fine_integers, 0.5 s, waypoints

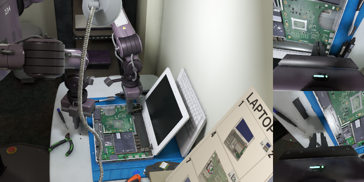R 349 21 41, 1 0 -100, 100 -9 1, 14. L 499 178 30, -1 0 -100, -43 90 0, 4. Base. Camera 718 -893 916, -14 79 -59, 98 21 4
34910,2138,4058,23151,21188,83,1375,49901,17776,2994,6862,-30574,7,350,0,0,0

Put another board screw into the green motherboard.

34915,2133,4062,23154,21187,85,1375,49978,17856,2492,6869,-30586,12,408,9,5,4
